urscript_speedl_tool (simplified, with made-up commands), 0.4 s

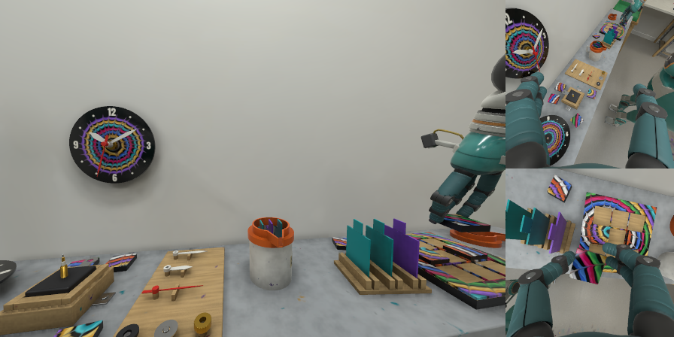R 362 97 309, -1 93 38, 93 -12 33, 42, tips 0 -30 145, 12 26 146, -12 31 147. L -359 -112 173, 72 58 38, 52 -8 -85, 126, tips 0 75 145, 12 -74 147, -12 -74 147. Base. Camera 237, 0 5 100, 100 0 0

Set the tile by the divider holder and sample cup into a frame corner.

right: speedl(in_tool([-0.046, 0.105, 0.038, -0.45, -0.15, 1.12]), a=5)
right: rq_move(200)
right: set_thumb([0.000, 0.000, 0.000])
right: set_index([0.000, 0.000, 0.000])
right: set_middle([0.000, 0.000, 0.000])
left: speedl(in_tool([0.000, 0.000, 0.000, 0.00, 0.00, 0.00]), a=5)
left: rq_move(0)
left: set_thumb([0.000, 0.000, 0.000])
left: set_index([0.000, 0.000, 0.000])
left: set_middle([0.000, 0.000, 0.000])
set_base([0.000, 0.000, 0.000])
